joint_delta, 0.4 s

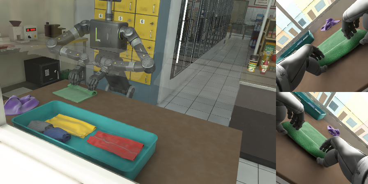R joints 60 28 -106 123 -3 -85 101, 369 -17 838, 26 9 -96, 95 14 27, 30, tips 15 24 124, 21 70 126, 4 69 125, -13 70 122, -28 72 109. L joints 38 51 -81 130 -9 -69 83, 374 132 839, 26 -8 -96, -95 14 -27, 30, tips 15 -24 124, 21 -69 125, 4 -70 125, -13 -70 121, -28 -72 109. Torso joints 332. Base. Camera 1587 1092 1463, -83 -40 -38, -46 88 9

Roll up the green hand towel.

R492498496490489504503500t500500500i500500500m500500500r500500500l500500500 L493496498490490507504501t500500500i500500500m500500500r500500500l500500500
